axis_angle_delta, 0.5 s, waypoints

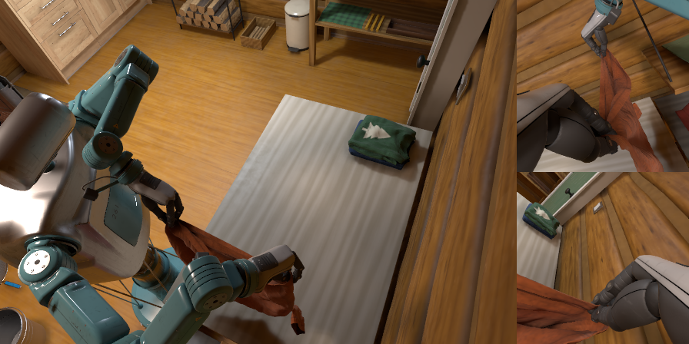R 589 -351 498, 25 -9 -96, 88 44 18, 0, tips 13 45 124, 22 48 125, 3 51 127. L 334 -174 499, -2 -30 -95, -95 30 -7, 0, tips 14 -39 125, 22 -50 126, 4 -47 126. Base. Camera 579 -566 1223, -2 56 -83, 98 -14 -11

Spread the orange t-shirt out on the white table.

right position: 2.1 3.0 -4.4; rotation: -0.35 0.89 -0.29 2.1; thumb: 0.7 3.2 -1.9; index: -0.5 -2.4 -1.3; middle: 0.3 -1.6 -1.0
left position: 2.1 3.1 -4.5; rotation: 0.48 0.61 -0.63 2.2; thumb: 0.5 -3.7 -2.0; index: -0.4 2.7 -1.4; middle: 0.1 1.3 -0.7
base: 0.0 0.0 0.0
